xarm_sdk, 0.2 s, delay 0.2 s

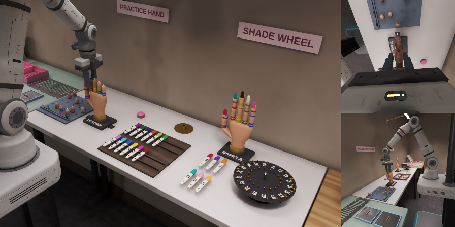R 502 106 982, 1 0 -100, 100 1 1, 27. Base. Camera -358 -896 1558, 72 49 -49, 58 -82 4
arm.set_servo_cartesian([502.4, 105.5, 981.7, 179.6, 0.0, 90.5])
arm.set_gripper_position(211)
base.move(0.0, 0.0, 0.0)

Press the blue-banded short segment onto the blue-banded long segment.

arm.set_servo_cartesian([503.1, 105.6, 1001.7, 179.7, 0.0, 90.5])
base.move(0.2, 0.0, 0.0)
